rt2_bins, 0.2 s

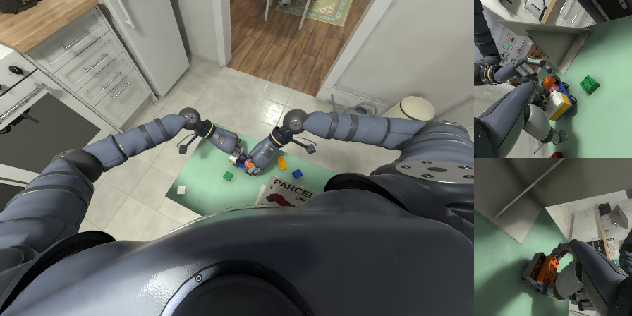R 306 -126 81, 27 27 -93, -72 69 -1, 57, tips 15 11 124, 23 83 125, 6 83 126, -10 43 56, -22 42 51. L 377 -58 61, 6 -37 -93, 74 64 -21, 52, tips 15 -1 124, 15 -92 126, 6 -44 74, -10 -40 66, -21 -39 60. Base. Head -13 67. Camera 105 -12 656, 38 -8 -92, -22 -98 0

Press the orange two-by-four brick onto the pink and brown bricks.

0 128 128 123 126 127 128 142 128 128 128 128 128 128 128 128 128 128 128 128 128 128 128 128 128 128 128 128 128 125 128 128 128 128 128 128 128 128 128 128 128 128 128 128 128 128 128 128 128 128
